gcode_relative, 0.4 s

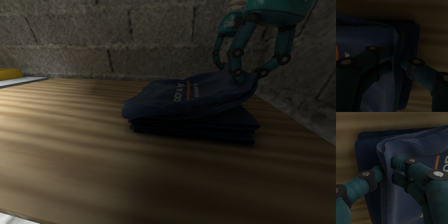R 447 123 155, -9 12 -99, -57 81 15, 4, tips 0 -17 144, 12 5 146, -12 5 146. L 627 239 157, -4 5 -100, 57 -82 -7, 4, tips 0 16 145, 12 -5 146, -12 -4 146. Base. Head 45 28. Camera 168 65 199, 62 62 -47, 71 -71 0

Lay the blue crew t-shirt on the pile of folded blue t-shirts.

T1 G91 G1 X6.5 Y-9.0 Z-19.2 A-0.3 B-0.3 C0.0 S0.0
T2 G91 G1 X5.7 Y-7.8 Z-19.2 A0.4 B-0.3 C0.0 S0.0
